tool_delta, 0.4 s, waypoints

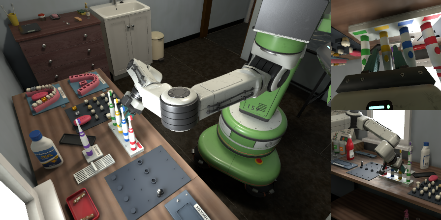R -181 633 603, -57 71 -42, 59 -1 -81, 37. Camera 711, 1 68 73, 100 -1 0

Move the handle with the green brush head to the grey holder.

R526483472
